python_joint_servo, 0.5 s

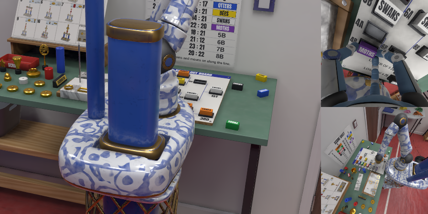R joints -146 -34 -120 143 -63 34 170, 328 89 43, 3 -2 -100, -1 -100 2, 32, tips 0 -48 147, 9 7 147, -8 8 146. Torso joints 584. Base. Camera -1262 -358 764, 88 23 -43, 27 -96 4
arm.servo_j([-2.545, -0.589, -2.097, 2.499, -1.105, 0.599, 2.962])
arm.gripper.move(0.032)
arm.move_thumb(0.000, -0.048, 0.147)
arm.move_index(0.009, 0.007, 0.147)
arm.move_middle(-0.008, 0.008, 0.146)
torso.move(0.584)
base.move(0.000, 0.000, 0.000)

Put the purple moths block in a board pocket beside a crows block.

arm.servo_j([-2.570, -0.600, -2.124, 2.501, -1.138, 0.589, 2.992])
arm.gripper.move(0.034)
arm.move_thumb(0.000, -0.058, 0.147)
arm.move_index(0.012, 0.009, 0.147)
arm.move_middle(-0.011, 0.010, 0.146)
